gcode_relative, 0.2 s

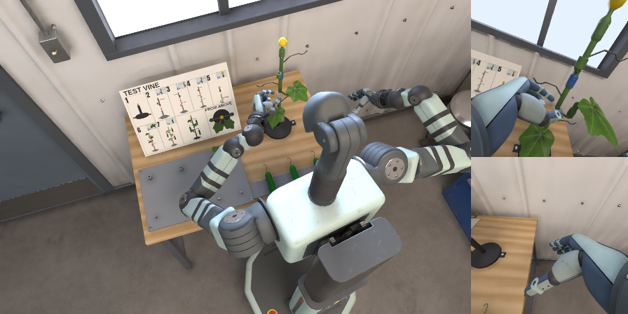R 391 -388 905, 20 62 -76, 82 -53 -22, 81, tips 13 -10 103, 18 89 104, 3 90 105, -11 90 102. L 487 -112 1025, 18 -93 -33, -98 -19 -1, 12, tips 12 -22 104, 13 -57 105, 5 -37 62, -8 -33 56. Base. Camera -189 280 2091, 44 -14 -89, -43 -90 -7

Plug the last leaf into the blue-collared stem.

T2 G91 G1 X-2.8 Y36.7 Z-18.6 A-1.6 B-0.6 C2.5 S11.6
